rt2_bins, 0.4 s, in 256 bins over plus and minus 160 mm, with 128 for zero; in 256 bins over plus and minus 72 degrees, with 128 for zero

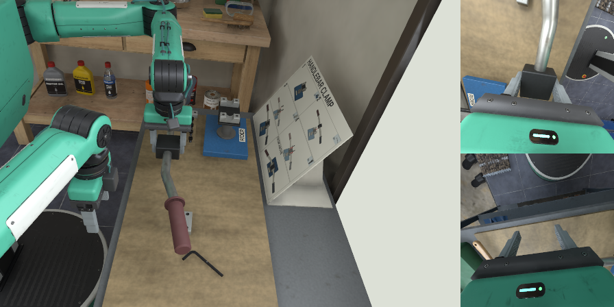R 406 -247 134, 0 0 -100, 0 100 0, 73. L 526 -22 123, 0 0 -100, -100 -2 0, 60. Base. Camera 588 -690 699, 11 75 -65, 99 -4 13

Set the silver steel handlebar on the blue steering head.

0 130 128 128 128 128 128 85 171 180 155 128 128 125 140 128 128 128
